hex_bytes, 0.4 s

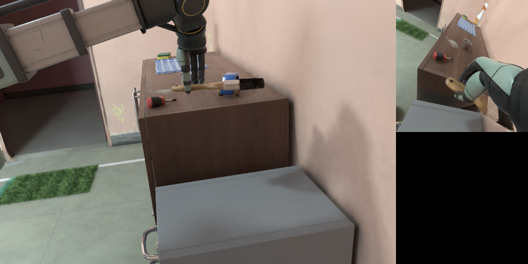R -39 182 797, -6 100 1, 8 0 100, 23, tips 16 25 124, 21 64 125, 4 62 125, -12 60 121. Camera 1067, -3 36 93, 100 9 0

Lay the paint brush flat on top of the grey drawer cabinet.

6C5520B467E57EB867EA9800800800800800800800800800800800800
